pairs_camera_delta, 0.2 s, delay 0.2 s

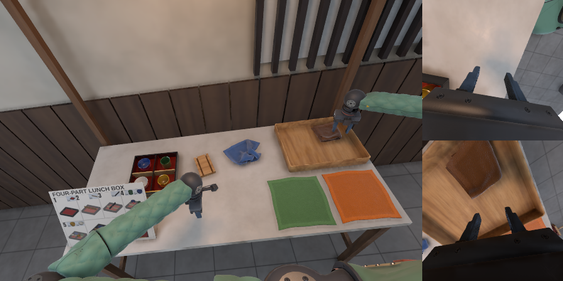R 689 -55 1214, 10 66 74, 95 14 -26, 54. L -54 301 1003, 10 67 74, 6 74 -67, 55. Base. Camera 1878, -10 -66 -74

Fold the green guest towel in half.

R: position x=+0 y=+0 z=+0 rotation rx=-0.1 ry=+0.2 rz=-0.1 grip=+3 | L: position x=+0 y=+0 z=+0 | base forward=+0 left=+0 turn_left=+0.0
